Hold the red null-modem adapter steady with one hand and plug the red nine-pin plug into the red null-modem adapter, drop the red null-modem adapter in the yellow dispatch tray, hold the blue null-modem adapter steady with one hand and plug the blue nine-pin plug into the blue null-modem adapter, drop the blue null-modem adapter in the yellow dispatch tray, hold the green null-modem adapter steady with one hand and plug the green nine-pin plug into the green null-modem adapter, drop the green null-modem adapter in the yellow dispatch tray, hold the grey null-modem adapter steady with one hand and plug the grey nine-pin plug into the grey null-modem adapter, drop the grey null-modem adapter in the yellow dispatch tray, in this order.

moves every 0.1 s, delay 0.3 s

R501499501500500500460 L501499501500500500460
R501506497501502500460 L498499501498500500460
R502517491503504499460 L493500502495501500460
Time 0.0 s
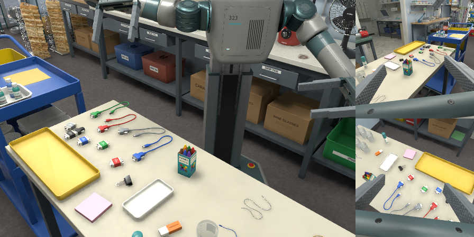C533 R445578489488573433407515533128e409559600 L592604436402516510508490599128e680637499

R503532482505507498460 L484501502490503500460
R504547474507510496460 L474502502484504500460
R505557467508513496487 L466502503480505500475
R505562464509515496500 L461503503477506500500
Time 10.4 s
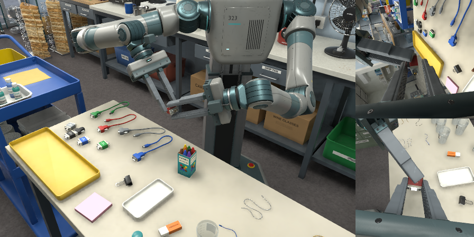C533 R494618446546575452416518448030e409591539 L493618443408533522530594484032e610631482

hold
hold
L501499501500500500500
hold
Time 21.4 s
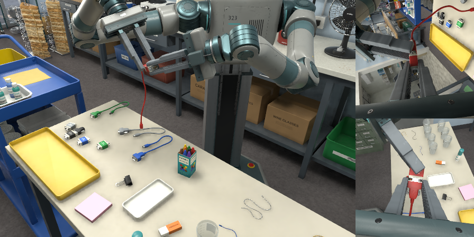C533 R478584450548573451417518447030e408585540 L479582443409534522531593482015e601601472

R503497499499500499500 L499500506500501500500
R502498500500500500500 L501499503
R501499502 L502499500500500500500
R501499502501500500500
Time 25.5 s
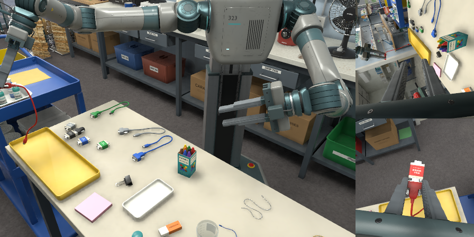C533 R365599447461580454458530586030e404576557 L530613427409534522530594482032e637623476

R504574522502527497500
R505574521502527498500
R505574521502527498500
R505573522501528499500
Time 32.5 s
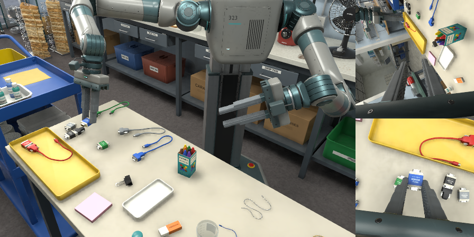C533 R421644470488595472416505554030e404562569 L530613426406535504534593486032e643629480

R573482469495474494500
R573483469495474494500e509556451
R573482469494474495500
R573482469493474495500
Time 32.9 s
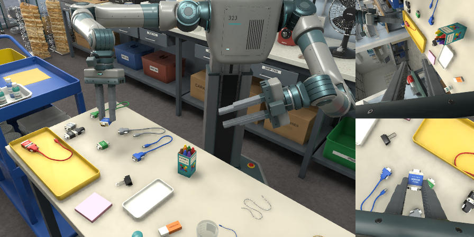C533 R441638460502595468405512528030e404573561 L530613425406535503534593487032e643629480

R573482470492474495500
R573482470491475495500 L501499502
R573481470490475495500
R573481469489475495500
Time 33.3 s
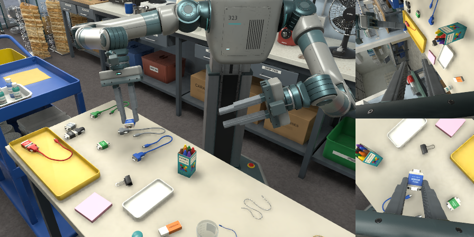C533 R463633450517592465402518501030e407590546 L530613425406535503534593487032e644629480

R573481470489475495500
R573481470488476495500
R572481471487477496500
R569481473486477496500
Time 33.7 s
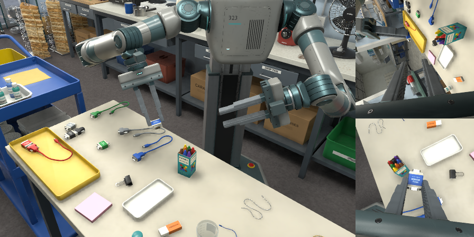C533 R485628441531587463406522473030e414601530 L530613425406535503534593487032e644629480

R564481477486478496500
R553483485487481496500
R542485492489484497500
R526490498492490498500
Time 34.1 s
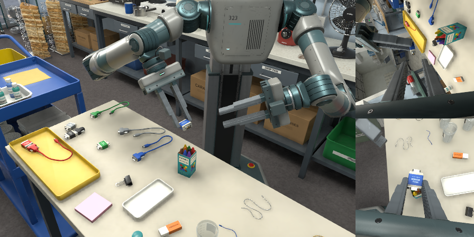C533 R506623432545581461417521448030e424608515 L530613425406535503534593487032e644629480

R515493500
hold
hold
hold
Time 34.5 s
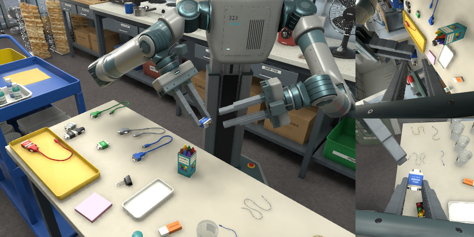C533 R518619428553575461427516433030e431611507 L530613425406535503534593487032e644629480

hold
L492502501500500501500
L483505501
L477507501
L476508501
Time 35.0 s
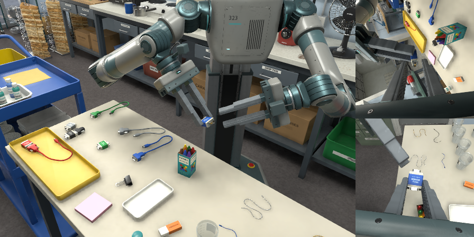C533 R519618428554574460428516432030e431611507 L530613425406535503534593487032e644629480

L477507502
L480507502
L486504502
hold
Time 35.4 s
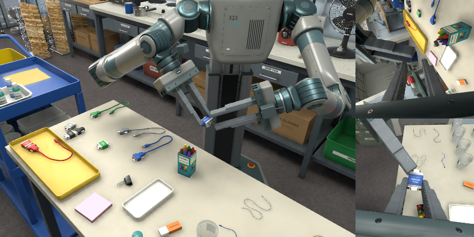C533 R519618428554574460428516432030e431611507 L523616425406534503533593487032e639630480

hold
hold
hold
L501499501500500500468
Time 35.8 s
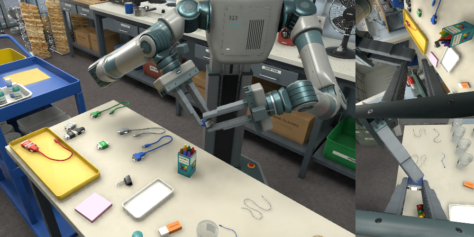C533 R519618428554574460428516432030e431611507 L519617425406534503533593487032e635630480

hold
hold
hold
hold
hold
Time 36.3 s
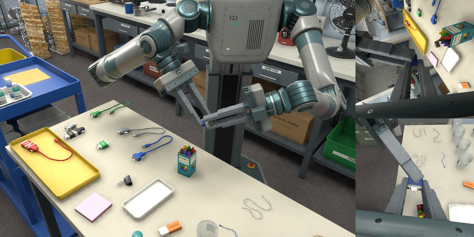C533 R519618428554574460428516432030e431611507 L519617425406534503533593487015e635630480

R501499501500500500515
R501499501500500500511
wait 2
R496501507
R487506517
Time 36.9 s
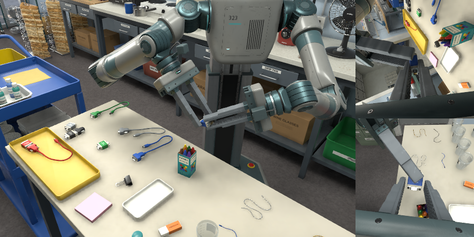C533 R519618428554574460428516432041e431611507 L519617425406534503533593487015e635630479

R476511523502503501500
R467514523506509502500
R463515517510515503500
R464515510513520504500
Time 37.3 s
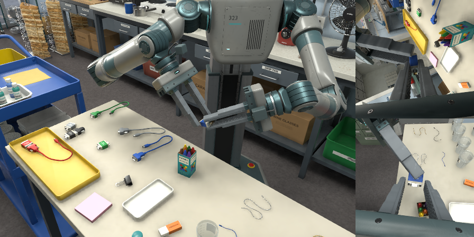C533 R517619430554574460428516432041e430611509 L519617425406534503533593487015e635630479

R466516507514522504500
R468516506513523504500
R469517507512523505500
R469518508511524505500
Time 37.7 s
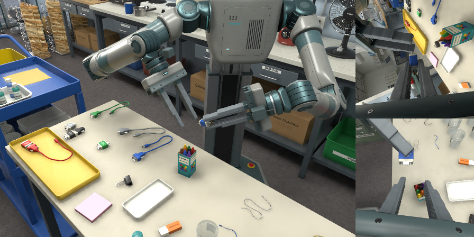C533 R506624435546579460418520446041e424609517 L519617425406534503533593487015e635630479

R471520509511524505500
R472521510510525505500
R472522511509525505500
R472522511508525505500
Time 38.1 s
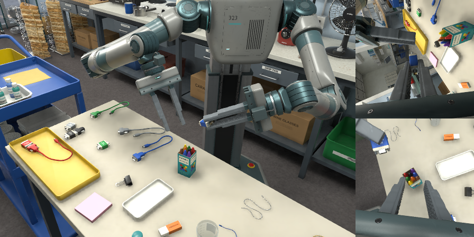C533 R496630437533586461407522470041e422607519 L519617425406534503533593487015e635630479

R473522511507525505500
R474522512507525506500
R474522512506526506500
R473522512505526506500
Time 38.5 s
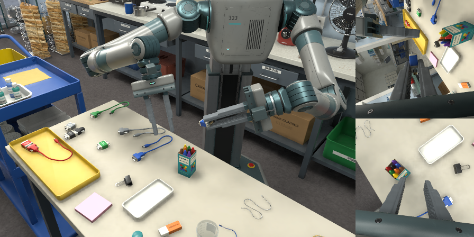C533 R487637440518591464402519498041e420607521 L519617425406534503533593487015e635630479

R473522512504526506500
R473522512503526506500
R474522511502526507500
R476523511501526507500
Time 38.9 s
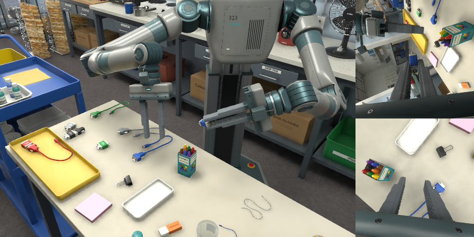C533 R479644443503594466404513525041e420608522 L519617425406534503533593487015e635630479

R478524511501526507500
R479525510500526507500
R482524508499524507500e506512497
R486522507499521506500e504505495
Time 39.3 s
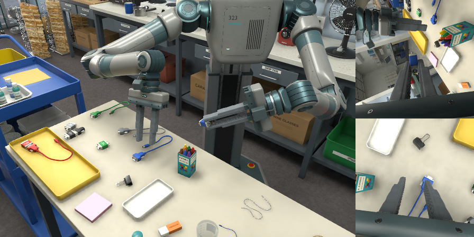C533 R471651446488595470414506551041e420610524 L519617425406534503533593487015e635630479

R490516505499515505500e502499495
R495509503499509503500e501497496
hold
hold
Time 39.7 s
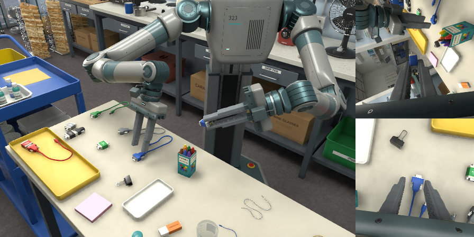C533 R465659449475593474429501571041e421614523 L519617425406534503533593487015e635630479

L501499502
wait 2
R498506499500501500500
R495512497
R494516497
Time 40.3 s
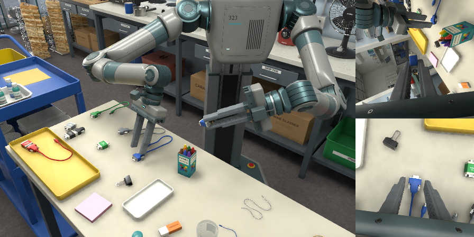C533 R464661449472593475433500574041e421613523 L519617425406534503533593487015e635630480

R495516498
R498514499
R500513500
R501509501
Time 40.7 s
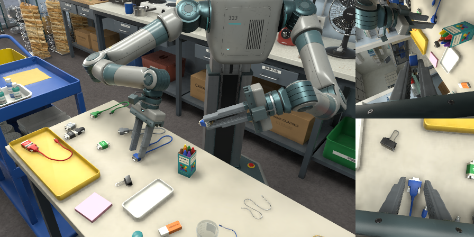C533 R463665448472593475434500575041e421613523 L519617425406534503533593487015e635630480

hold
hold
hold
R500499501500500500460
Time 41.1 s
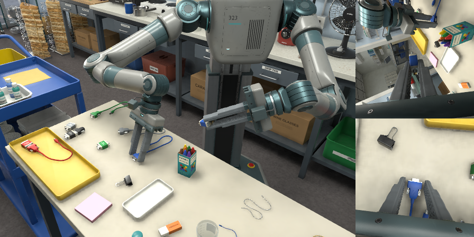C533 R462669448472593475434500575041e422615524 L519617425406534503533593487015e635630480

hold
hold
hold
hold
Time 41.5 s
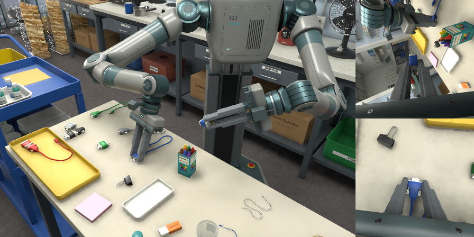C533 R462669448472593475434500575030e422615524 L519617425406534503533593487015e635630480

hold
R502484501500497499500 L500495502
R502468500500493498500 L499492503500501500500
R503452500500486496500 L498487505
R504444500500481495500 L497483507500502500500
R505440500499477494500 L495479508
R505438500499475494500 L494476508500503500500
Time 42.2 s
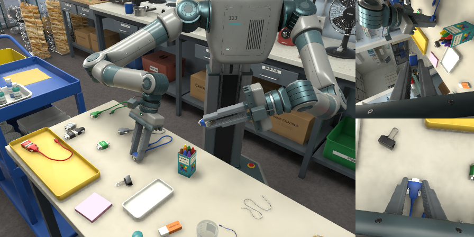C533 R462666448473593475432500573030e421614525 L519617425406534503533593487015e635629479

R505438500498474494500 L493475509500503500500
R505437499497474494500 L493473509500503500500e488487493
R506438500496474494500 L493472509500503500500
R506437500496475494500 L493472509500503501500
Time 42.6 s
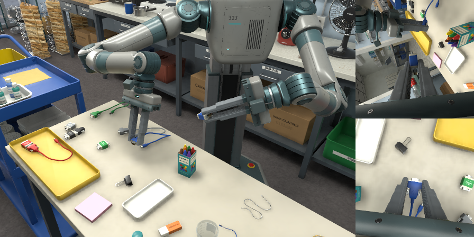C533 R463649447484594470418505557030e416604527 L517611427406534505533593486015e634626478

R506438500495475495500 L493472509500503501500
R508438500494475495500 L493472510500503500500
R510441501493475495500 L493472510500503500500
R514443502492475495500 L493472509500503500500
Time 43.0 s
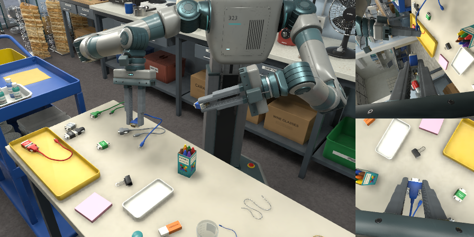C533 R464630447499594465406512533030e412596531 L514604429406534508533593485015e631622475

R519447503492475496500 L493472510500503500500
R524450504491475496500 L493472509500503500500
R532454505490475496500 L494473509500503500500
R538459506489476496500 L494475508500503500500
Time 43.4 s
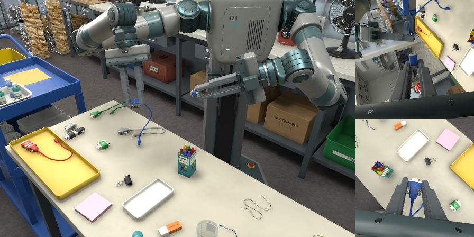C533 R467612447514591460402518506030e411590533 L512595432407534511532593484015e628617473

R546464508488476496500 L495477508
R552469509488477497500e507501483 L495481508500502500500
R555472510487477497500 L496485507
R555475509487479497500 L496489507
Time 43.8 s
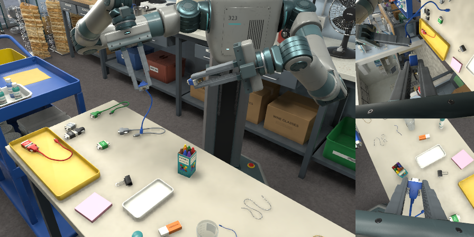C533 R475598447529586457405521478030e411588531 L510588434407534514532593483015e626611471

R548480506489483497500 L495493506
R539485501492488498500 L495496507
R528490494 L495499507
R520494490498496499500 L495500506
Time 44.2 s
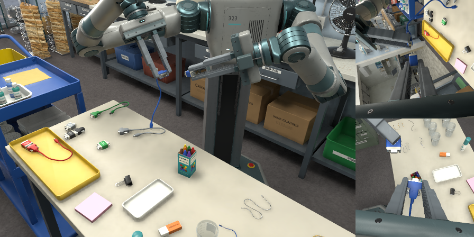C533 R490590450541579455413519454030e414588526 L508583436407534516532593483015e624608470

R513496491
L499500503
hold
hold
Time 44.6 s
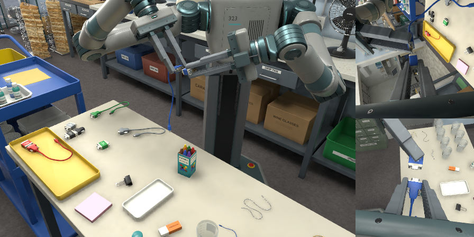C533 R500586449548575454419517444030e417590519 L506582438407534516532593483015e623608470

hold
R501499501
hold
hold
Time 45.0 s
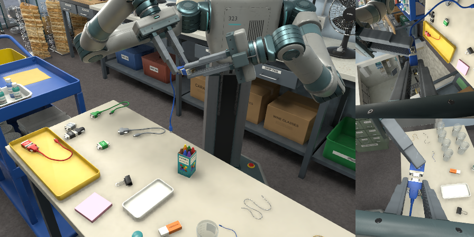C533 R502586447548575454420517443030e418590517 L505582438407534516532593483015e623608470

hold
hold
hold
hold
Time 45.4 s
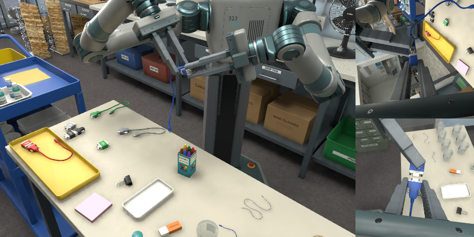C533 R502586447548575454420517443030e418590517 L505583438407534516532593483015e623608470

hold
R502498500499500500500
R503498499499499499500
R504498498 L501499502500501500500
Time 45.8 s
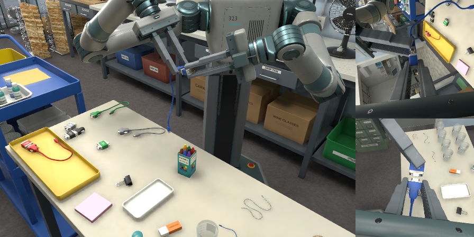C533 R502586447548575454420517443030e418590517 L505583438407534516532593483015e623608470

R504497498499499499500 L500499503
R505497497498500499500 L499500504
R505496495 L498500506501501500500
R507494493497501498500 L496502509501502500500
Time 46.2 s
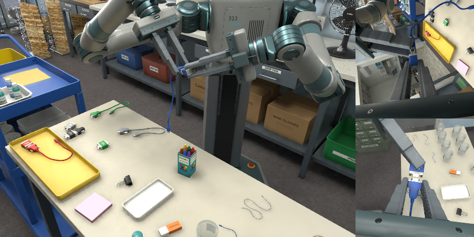C533 R502586447549574454420517443030e418590517 L505583438407534516532593483015e623608470

R508493491 L493503512501503500500
R508493492497500498500 L492503513
R507494493497500498500
R507494494496500497500 L493503513
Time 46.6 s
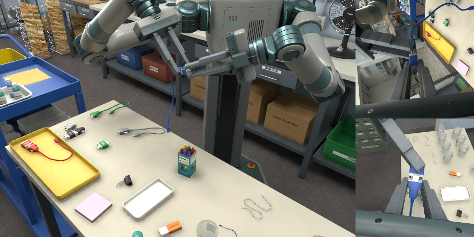C533 R503585446549574454420517442030e419591516 L505583438408534516532593483015e622608470

L493503513
R505496497497500498500 L495502509
R503497499499500499500 L498500505500501500500
R502498500500500500500 L500499502
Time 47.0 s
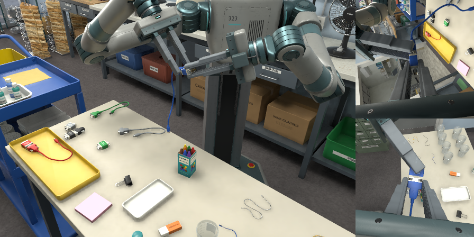C533 R503585445549574454420517442030e420591515 L505583438407534516531593483015e622608470

R501499502 L502498500500500500500
hold
L502498500
hold
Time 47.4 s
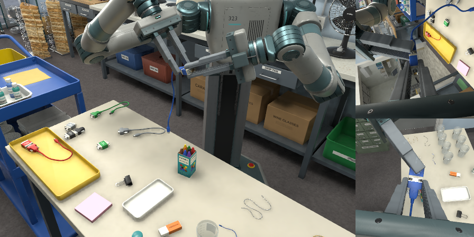C533 R503585445549574454420517442030e420591515 L505582438407534517531593483015e622608470

hold
L502499500500499500517
R502499501 L504498501
L515495499
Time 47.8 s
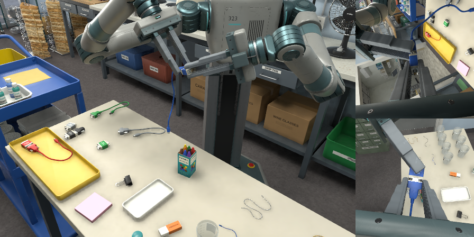C533 R503585445550573454420518443030e419591515 L505582438408534517532593483015e622608470

R499498501 L524494498
R486499501502505500500 L517508498
R470499501504510501500 L500527501
R450500501507517501500 L479546504
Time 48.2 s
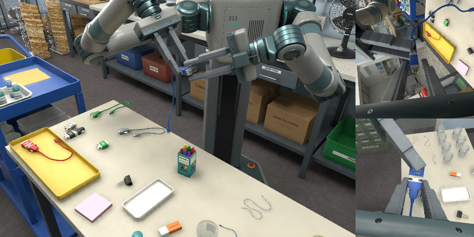C533 R503585445550574454420518442030e420591515 L506582438408534516532593483032e623608470

R436499500508521501500 L465557507500501500500e475533515
R427500501509524501500 L458561508
R424500501508526500500 L457561509
R423500501508526500500 L463553507
